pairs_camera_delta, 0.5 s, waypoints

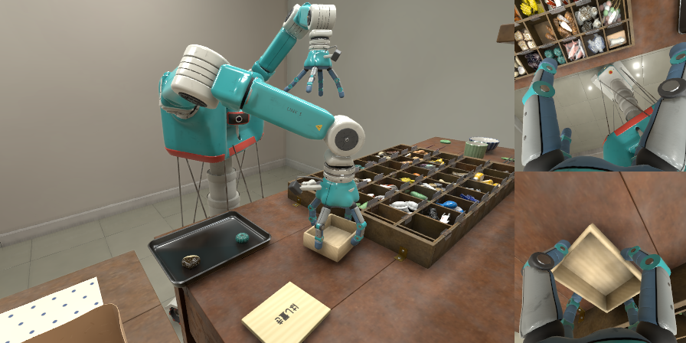R 167 130 591, 3 94 35, 70 -27 66, 107, tips 0 -60 123, 45 0 123, 0 60 124, -46 0 123. L 184 -241 850, -1 95 31, -40 28 -87, 126, tips 0 98 105, 78 0 121, 0 -78 121, -97 0 107. Camera 373, -3 -94 -35

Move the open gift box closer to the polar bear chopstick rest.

R: position x=-59 y=-48 z=+50 rotation rx=-0.4 ry=-14.7 rz=-5.3 grip=-15 thumb thumb_x=+0 thumb_y=+16 thumb_z=+1 index index_x=-20 index_y=+2 index_z=-3 middle middle_x=+0 middle_y=-24 middle_z=+1 ring ring_x=+20 ring_y=+2 ring_z=-3 | L: position x=-35 y=+43 z=-2 rotation rx=-14.5 ry=-13.1 rz=+6.1 thumb thumb_x=+0 thumb_y=+0 thumb_z=+0 index index_x=+0 index_y=+0 index_z=+1 middle middle_x=+0 middle_y=+0 middle_z=+1 ring ring_x=-2 ring_y=+0 ring_z=-2
